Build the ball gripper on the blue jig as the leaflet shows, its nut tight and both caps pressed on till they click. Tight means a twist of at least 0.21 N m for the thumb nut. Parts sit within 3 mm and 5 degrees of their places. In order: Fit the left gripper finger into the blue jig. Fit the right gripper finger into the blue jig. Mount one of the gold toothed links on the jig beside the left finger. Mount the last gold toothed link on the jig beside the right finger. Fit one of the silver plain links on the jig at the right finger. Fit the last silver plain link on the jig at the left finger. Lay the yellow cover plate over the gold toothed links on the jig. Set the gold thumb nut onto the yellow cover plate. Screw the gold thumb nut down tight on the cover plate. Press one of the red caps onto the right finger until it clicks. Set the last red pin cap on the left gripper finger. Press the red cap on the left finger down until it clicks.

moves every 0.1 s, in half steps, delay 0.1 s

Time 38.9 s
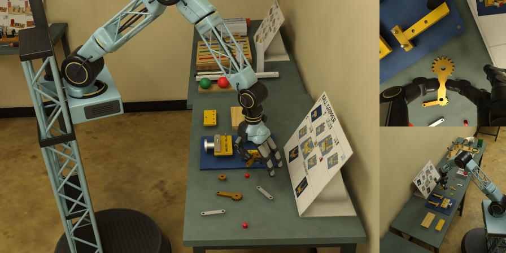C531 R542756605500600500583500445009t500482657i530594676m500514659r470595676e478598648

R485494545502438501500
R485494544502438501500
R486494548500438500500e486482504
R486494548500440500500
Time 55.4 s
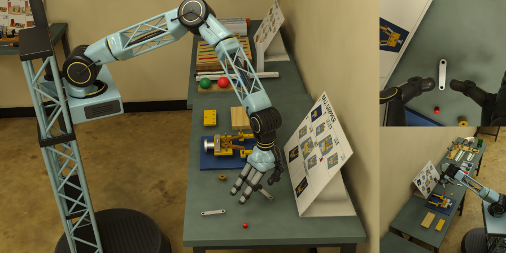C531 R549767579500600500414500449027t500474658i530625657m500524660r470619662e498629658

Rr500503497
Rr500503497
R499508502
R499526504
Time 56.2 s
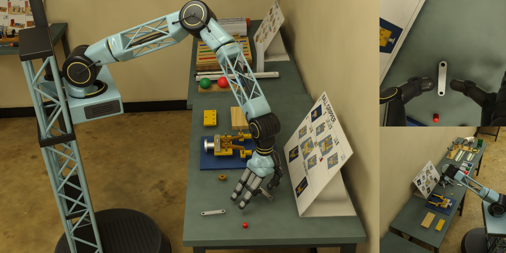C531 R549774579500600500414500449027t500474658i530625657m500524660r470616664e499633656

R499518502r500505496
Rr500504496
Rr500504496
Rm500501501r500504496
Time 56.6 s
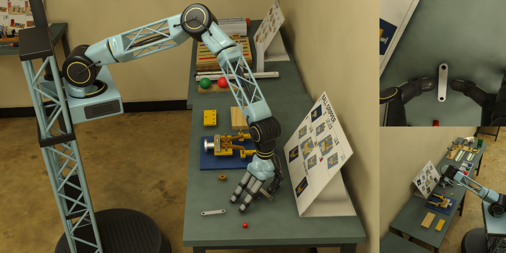C531 R549777580500600499414499449026t500474658i530625657m500524659r470621661e500635656

Rr500505495
Rt500503501m500497501
Rt500505501m500496501r500504496
hold
Rt500504500m500495500
Rt500503500m500495500
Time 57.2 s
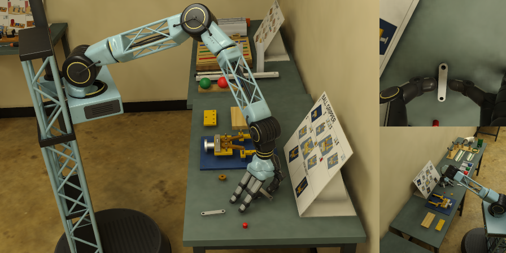C531 R549777579500600499414500449020t500477658i530625657m500520660r470621660e500635656

Rt500503500
Rm500496500
Rt500499500m500500501
Rt500503498i500498502m500492496r500502498
Rt500509495i500495505m500484491r500498501
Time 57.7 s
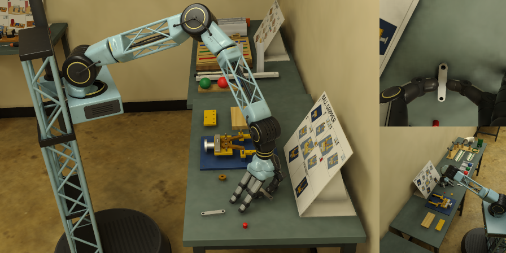C531 R549777579500600499414500449013t500480658i530625657m500516660r470621660e500635656

Rt500513493i500491508m500479487r500494504
Ri500491507m500481489r500492507
R501498503t500513494m500480489r500491507
R503486503t500513494i500492506m500479488r500491507
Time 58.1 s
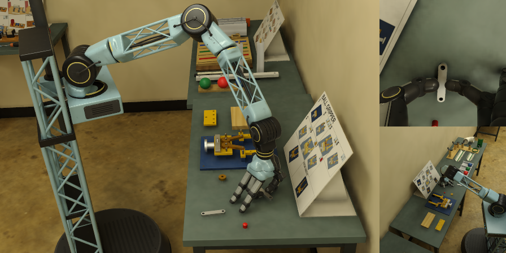C531 R548777579498600499414498449009t500481656i530619662m500514658r470618663e500636657

R501474504503498497500i500492506
R496466511503494497500i500492505r500494504
R488460530501488498500i500492505r500497502
R477456556501480498500i500493504
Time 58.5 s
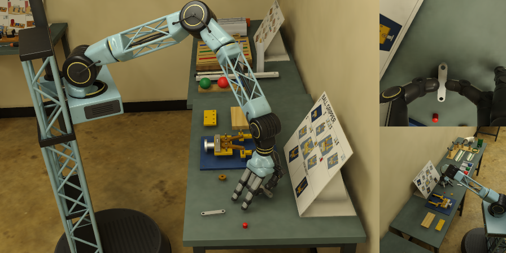C531 R548773580499600500415500447009t500482657i530610668m500514659r470610669e499632657

R467456578500472500500i500492504r500497502e473430556
R461458590500468500500e467428565
R458462598500468500500i500494503r500498501e464428564
R457464602499466502500i500494503e459428560
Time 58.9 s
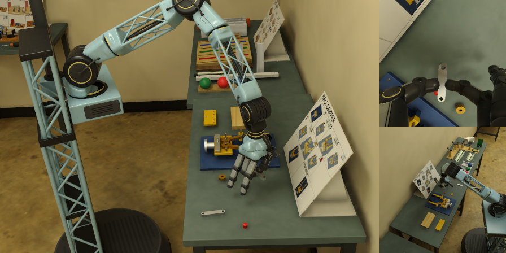C531 R542763596501600500427501432009t500482657i530601673m500514659r470607671e493617668

R457466602499466502500e455434557
R458472604499466502500r500498501e454438556
R458480600499468502500
R460488592499470502500i500499500r500497502
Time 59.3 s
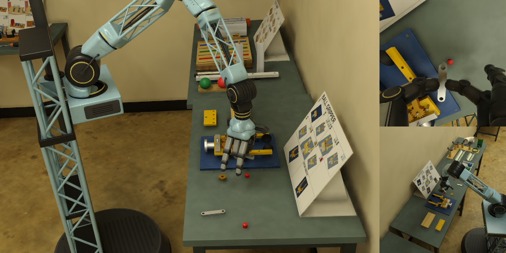C531 R533756617501600499447500415009t500482657i530596676m500514659r470605672e483602680

R472502571501478503500
R484518541501488503500
R495524515501494503500
Rr500501499
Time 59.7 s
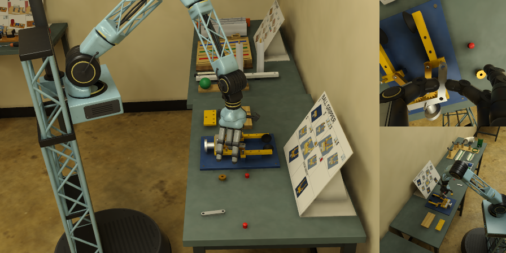C531 R527756633501600499461499408009t500482657i530594676m500514659r470603673e477596686

hold
hold
R500500500r500498501
hold
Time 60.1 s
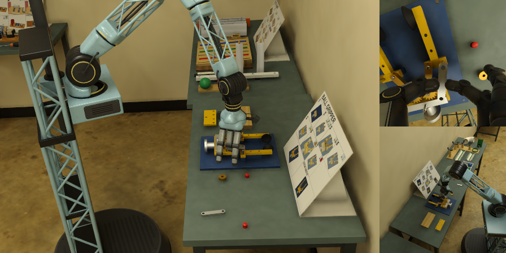C531 R526758633500600499462499407009t500482657i530595676m500514659r470603673e478597686

hold
Rr500497501
R500502500
hold
Rr500496501
hold
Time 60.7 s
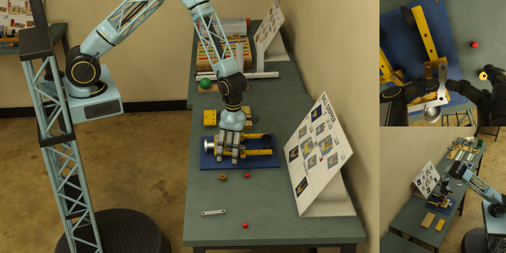C531 R526758633500600499462499407009t500482657i530595676m500514659r470597675e478597686

hold
R499506502498500499500
R499512502
R499514502
R500512500
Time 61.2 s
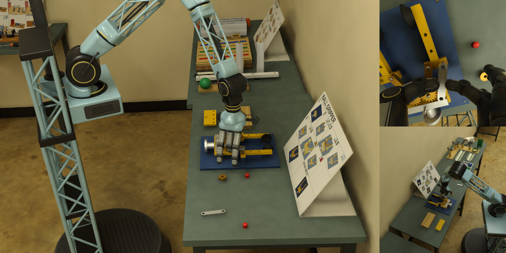C531 R526760633500600499462499407009t500482657i530595676m500514659r470595676e479598686

R500512500
R500514500
hold
R500502500
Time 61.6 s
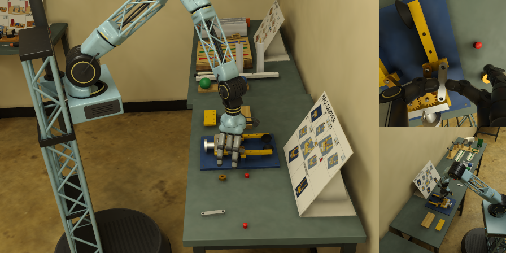C531 R526763633500600499462499407009t500482657i530595676m500514659r470595676e480599685

hold
hold
Rt500509495m500483490
R500496500t500503499m500494497
Rt500499500m500499500
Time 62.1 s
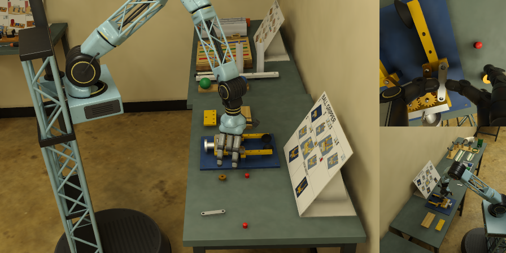C531 R526763633500600499462499407009t500482657i530595676m500514659r470595676e481599685

R500492500m500501500
R500478500t500499499
R497462495t500501499m500499499
R490462473500494500500t500498500i500510495m500503500r500510495
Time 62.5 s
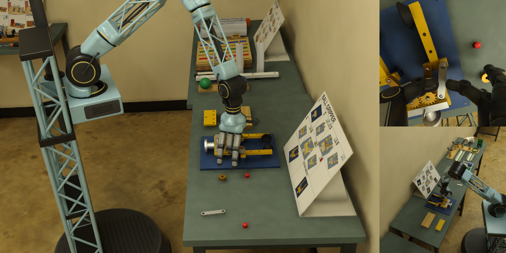C531 R527761633500600499462499407011t500480657i530595676m500515660r470595676e479598686

R482470447499488502500t500495501i500517491m500507501r500519489
R473486417501486503500t500493501i500517491m500509501r500518490
R467498398502484501500t500495501i500516489r500515491
R465508391500482500500i500514489r500511493
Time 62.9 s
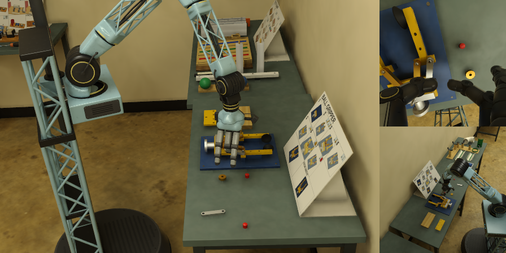C531 R523754623500600499469499405020t500477657i530609669m500520660r470610667e477594679

R465512391500480500500i500511491r500509493
R466514394500480500500r500506495
R465516391500482500500i500504497
R464518393500482500500r500504496e501520416
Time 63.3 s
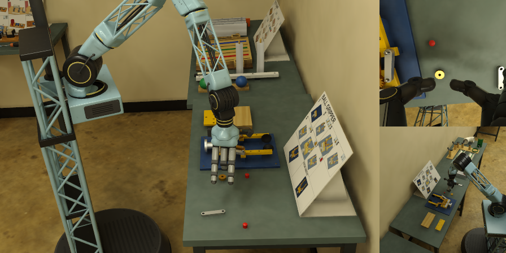C531 R516757600500600499483499401026t500474658i530623658m500524660r470621660e478595659

R464520393500482500500r500502498e499522415
R466522394501482498500e496524412
R466524395501482498500r500503497e493526413
R469524403498484499500e492526419
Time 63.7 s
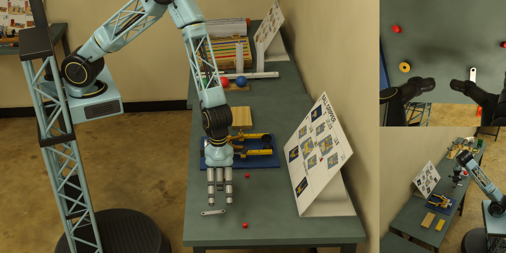C531 R508761576500600500497500400027t500474658i530625657m500524660r470622659e478600641

R472522414498486499500e491526427
R479518436498490499500
R485514457500492500500
R494508481
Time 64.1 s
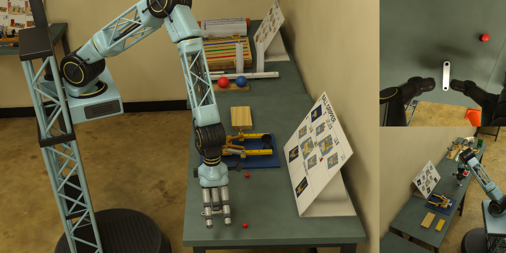C531 R502766558500600500508500400027t500474658i530625657m500524660r470622659e476605625

R497502495
hold
hold
R499516504
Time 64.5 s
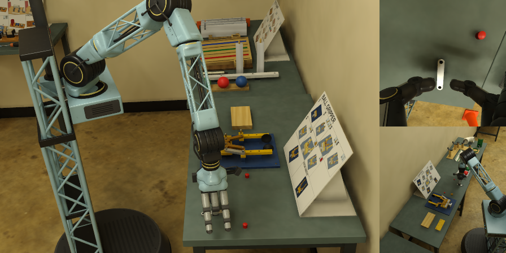C531 R501767555500600500510500401027t500474658i530625657m500524660r470622659e476607623

R496534505
R496542505
R497536501
R500528500
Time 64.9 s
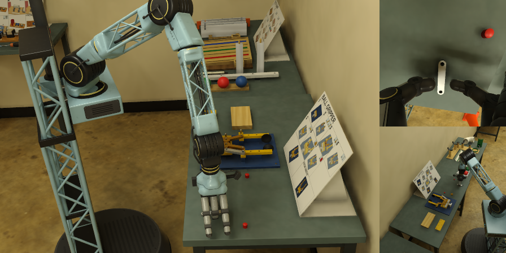C531 R501773556499600500510501400027t500474658i530625657m500524660r470622659e477610621

R499520502
R500512500
hold
hold
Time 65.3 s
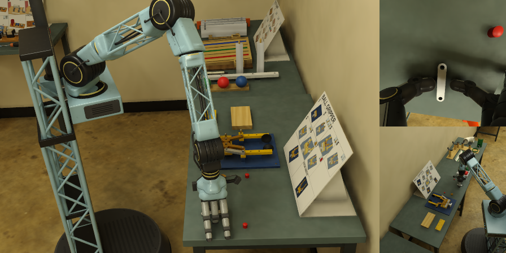C531 R501777556500600500510500400026t500474657i530625657m500524659r470622659e478613619

Rt500503501m500497501r500502498
Rt500504501m500496501
hold
Rt500504501m500496501
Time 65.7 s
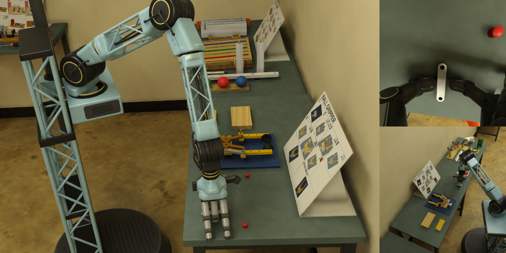C531 R501777556500600500510500400021t500476657i530625657m500521659r470622660e478613619

Rm500496501
Rm500496501
Rt500503500m500496500
Rt500503500m500496500
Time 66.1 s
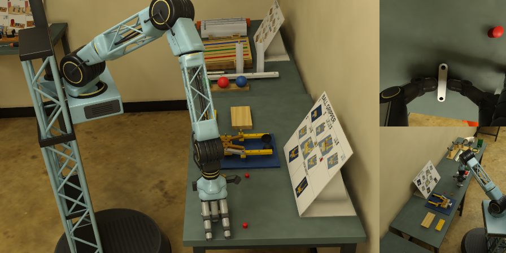C531 R501777556500600500510500400014t500479658i530625657m500517660r470622660e478613619

Rt500499500m500499500
Rt500504498i500496503m500492496r500501499
Rt500509495i500493506m500484491r500498502
R499504502t500513493i500493506m500479488r500494505
R499496502i500492506m500481489r500491507
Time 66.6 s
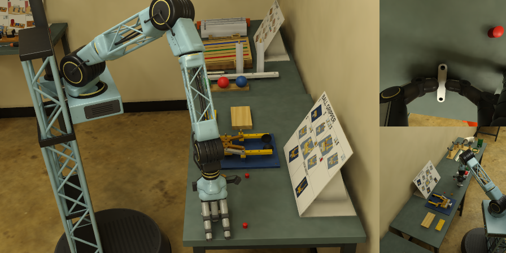C531 R501777556500600500510500400010t500480656i530622659m500514658r470621660e478613619

R499482502t500513494m500480489r500490508
R501470504500496500500t500513494i500492506m500479488
R502466511500488500500i500492505r500493505
R506468525500472500500i500492505
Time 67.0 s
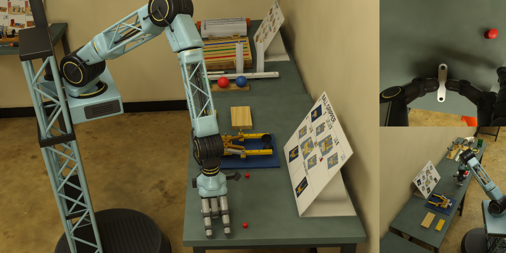C531 R501773557500600499512499401009t500481657i530614665m500514659r470612668e477610621

R510468546500456500500i500492505r500497502
R514470560500446500500i500492505r500497502
R515472568502440501500i500492505
R517476569501438503500i500492504
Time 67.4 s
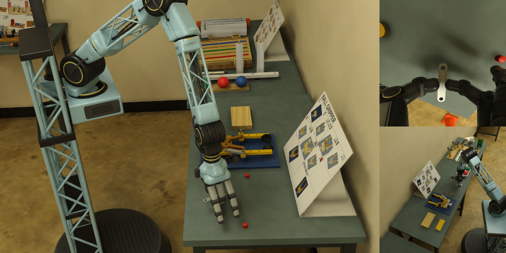C531 R503766567500600499545499411009t500482657i530604671m500514659r470608670e473602625

R518478572500438500500i500492504
R517480573500438500500
R516480571500438500500
R518482572501440503500
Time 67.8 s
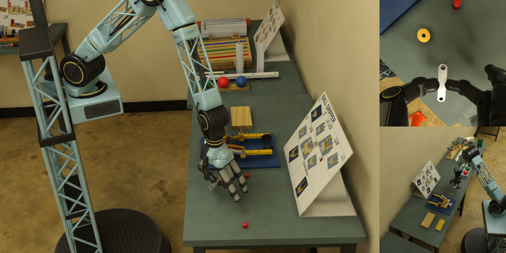C531 R507762582500600499581499441009t500482657i530596676m500514659r470606671e469594630

R518482572501440503500
R517484573500438500500
R515484573500438500500
R515484573500438500500
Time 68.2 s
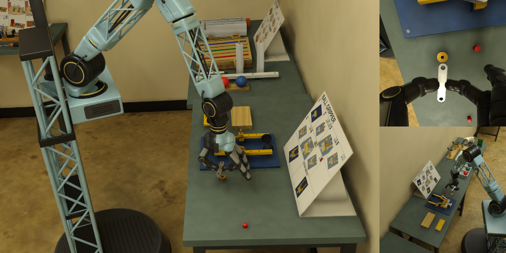C531 R511758598500600499599500484009t500482657i530595676m500514659r470606671e466589636

R520484572502440501500
R517486573502440501500
R517488573500438500500
R517488573500438500500
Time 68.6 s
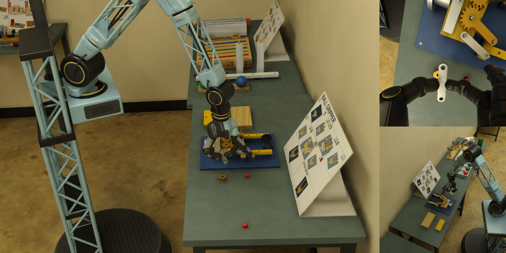C531 R515755614500600500596500530009t500482657i530595676m500514659r470606671e464585640

R517490573500440500500
R517490573500440500500e499492527
R517490573500438500500
R519492574500438500500
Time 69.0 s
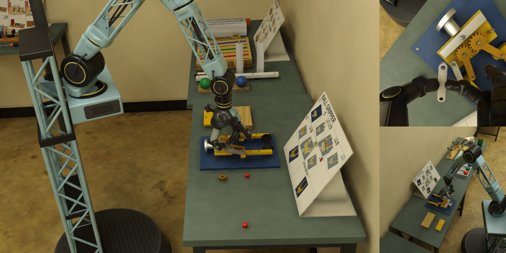C531 R518753630500600499572500570009t500482657i530595676m500514659r470606671e463582645

R517494573502438501500
R517494573501440503500
R517496573500440500500
R519500574500438500500
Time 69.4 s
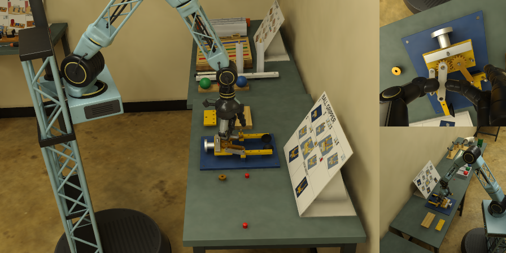C531 R522751646499600500533501594009t500482657i530595676m500514659r470606671e463582649

R517504573500438500500
R518510572500440500500
R515518566500444500500
R511526548500454500500
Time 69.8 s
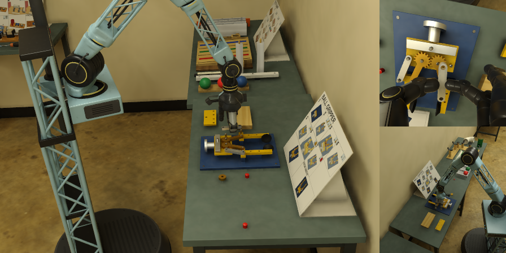C531 R526753662500600499487501599009t500482657i530595676m500514659r470606671e466584653

R507532528503472499500
R502526511503488499500
Rt500512494m500478486
hold
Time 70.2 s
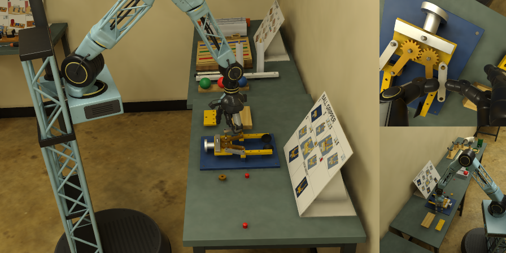C531 R527759667500600500469500595009t500482657i530595676m500514659r470606671e471588653

R500498500500500500500
hold
R500500500
R499504502
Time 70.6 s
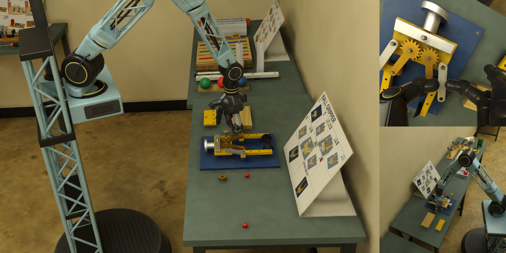C531 R528759667500600500469500595009t500481657i530595676m500514659r470606671e471588653

R501510503
R504514501502500501500
R504512501
R500512500
